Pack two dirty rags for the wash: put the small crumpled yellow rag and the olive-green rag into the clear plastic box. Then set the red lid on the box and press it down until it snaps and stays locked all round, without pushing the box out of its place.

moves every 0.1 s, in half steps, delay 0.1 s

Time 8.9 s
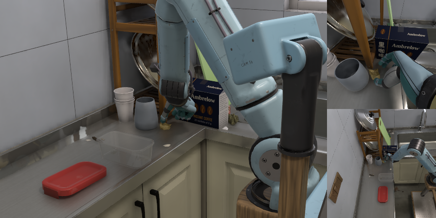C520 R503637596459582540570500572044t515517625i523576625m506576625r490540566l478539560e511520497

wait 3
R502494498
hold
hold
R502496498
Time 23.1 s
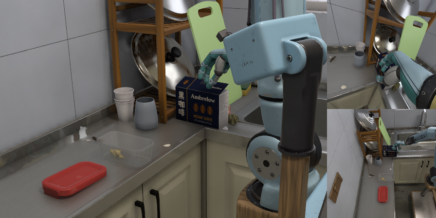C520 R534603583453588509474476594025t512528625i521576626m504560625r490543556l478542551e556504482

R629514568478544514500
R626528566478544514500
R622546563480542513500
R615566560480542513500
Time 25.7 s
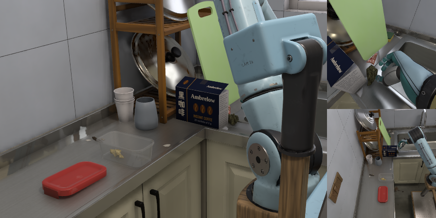C520 R564632607444582513523500597028t514526625i522574626m505565625r490541560l479540555e539525527

R460552515500474502500t501490500i501507500m501511500r500500502l500500502
R459552511500478502500t500493500r500500501
R463546508500486500500
R474532504
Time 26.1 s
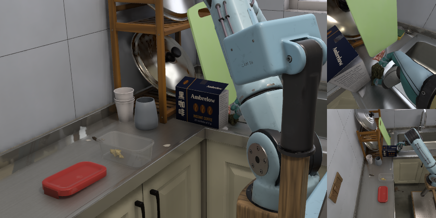C520 R559640609443582506510500599048t515516625i524579626m507578625r490540565l479539559e537532535

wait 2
Rm499501501
R499502496
Rm499502502
Rt500506500i500496500m499498501
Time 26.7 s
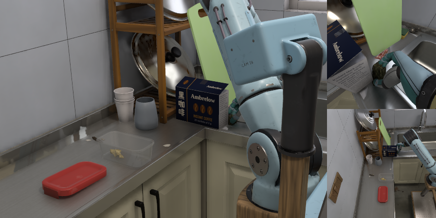C520 R556644610443582505508500600050t515514625i524580626m507578624r490540566l479539559e536535538

R499502496i500495500m500496501
Ri500494500
Rt500505500i500494500m500496501
Rt500504500i500494500m499495501
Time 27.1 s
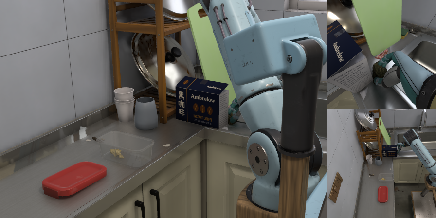C520 R556644610443582505508499600041t515520625i524574626m507576625r490540566l479539559e536535538

Rt500505500i500493500
Rt500505500i500493500m499495500
Rt500505500i500493500m499494500
Rt500505500i500493500
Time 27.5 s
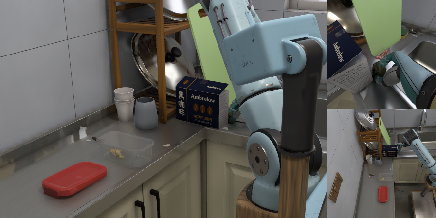C520 R556643610443582505508499600030t515525625i524566626m507574626r490540566l479539559e536535538

Rt500505500i500493500m499494500
Rt500505500i500493500m499494500
Rt500505500i500493500m499494500
Rt500505500i500493500m499494500
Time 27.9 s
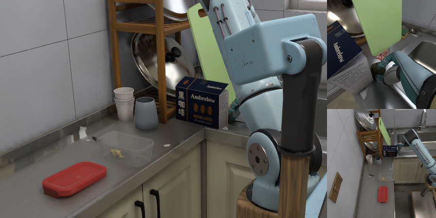C520 R555643610443582505508499600019t515531625i524558626m507570626r490540566l479539559e536535538

Rt500506500i500492499m499494500
Rt500506500i499492499m499494500
Rt500506499i499493498m499494500
Rt500507499m499495500
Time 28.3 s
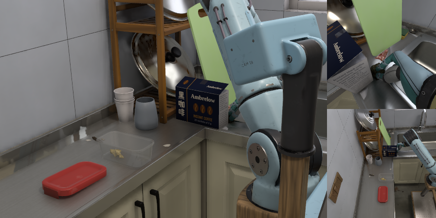C520 R555643610443582505507499600007t515536625i524551626m507566625r490540566l479539559e536535538

Rt500507499m500495500
Rm500495500
Rt501502499m500495500
Rm499495500
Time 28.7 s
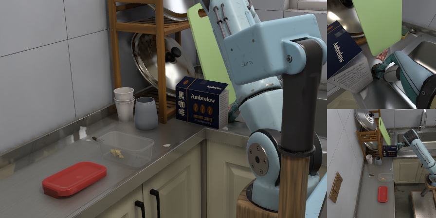C520 R555643610443582505507499600003t513538625i524549625m507562625r490540566l479539559e536535538

Rm499495500
Rm499494500
hold
Rm500494500
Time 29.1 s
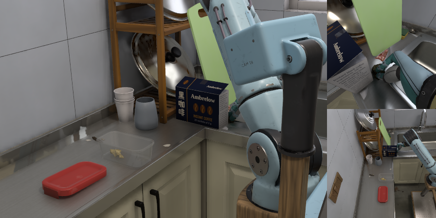C520 R555643610443582505507499600002t513536625i524548625m507558626r490540566l479539559e536534538

Ri500499500m500494500
Rm500494500
Rm499493499
Rm499493499
Rm499492499
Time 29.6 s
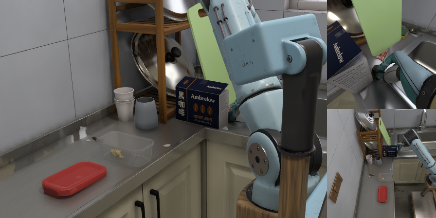C520 R556643610443582505508499600000t514536625i525548625m507554626r490540566l479539559e536534538

Rt502510497i498495498m499495497
Rt503524491i496489495m498489493r500500497l500500498
Rt505536483i494484492m498484489l501500497
Rt506538481i493483492m498483490r500500497
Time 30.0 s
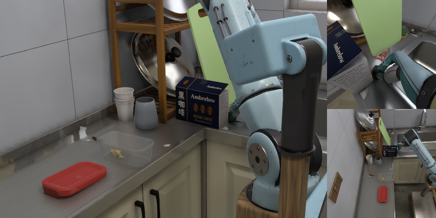C520 R555643610443582505507500600000t514536625i525547625m506551625r490540565l479539559e536534538

R507494495r500500497l501501497
R515478495m499484491r500500497
R527452494500498500500l500500498
R543420489t505530487i495487494m498487493r500500497l500500498
